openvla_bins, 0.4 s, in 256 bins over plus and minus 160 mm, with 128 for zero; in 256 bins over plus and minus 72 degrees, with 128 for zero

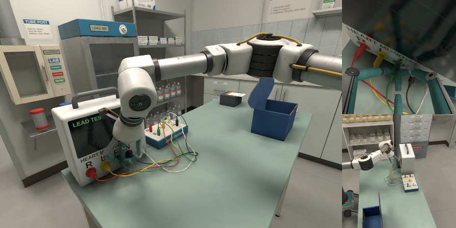R -162 150 567, -30 68 66, 74 -27 62, 3, tips 0 -17 197, 0 1 198, -6 1 200. Base. Camera 387, -4 -93 -36

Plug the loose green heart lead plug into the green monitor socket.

132 130 122 128 128 128 74 128 128 128 128 128 128 128 128 128 128 128 128
